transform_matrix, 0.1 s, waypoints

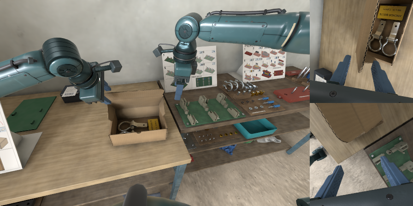R 511 -145 270, 11 1 -99, 97 -23 10, 74. L 509 115 268, 53 -14 -84, -85 -2 -53, 42. Base. Camera 115 -11 538, 77 -9 -63, -12 -99 0
right matrix: 0.228 0.968 0.108 0.511 0.973 -0.231 0.008 -0.145 0.033 0.104 -0.994 0.270; gripper: 0.074
left matrix: -0.061 -0.846 0.529 0.509 -0.990 -0.018 -0.143 0.115 0.130 -0.532 -0.836 0.268; gripper: 0.042
base: 0.000 0.000 0.000

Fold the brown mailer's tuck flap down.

right matrix: 0.182 0.980 0.080 0.516 0.983 -0.183 0.012 -0.144 0.027 0.076 -0.997 0.273; gripper: 0.079
left matrix: -0.095 -0.818 0.567 0.512 -0.981 -0.020 -0.194 0.051 0.170 -0.574 -0.801 0.264; gripper: 0.000
base: 0.000 0.000 -0.001
